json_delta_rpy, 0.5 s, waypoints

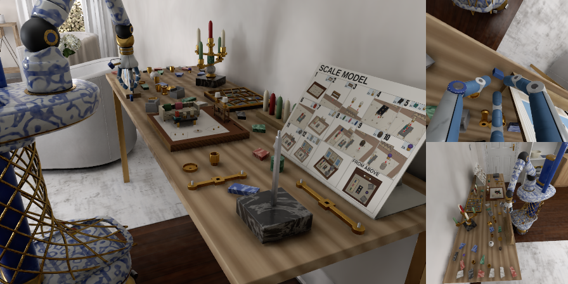R 462 190 830, 4 5 -100, 35 93 6, 27, tips 0 -22 147, 19 11 147, -18 11 146. Base. Camera -307 -1196 1231, 62 67 -40, 73 -68 0

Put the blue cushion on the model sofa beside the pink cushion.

{"arm": {"position": {"x": -0.2, "y": 1.7, "z": -39.5}, "rotation": {"roll": 0.0, "pitch": 0.0, "yaw": -2.3}, "thumb": {"thumb_x": 0.0, "thumb_y": -0.1, "thumb_z": 0.0}, "index": {"index_x": -0.1, "index_y": 0.0, "index_z": 0.0}, "middle": {"middle_x": -0.1, "middle_y": 0.0, "middle_z": 0.0}}, "base": {"forward": -0.2, "left": -0.2, "turn_left": 0.0}}
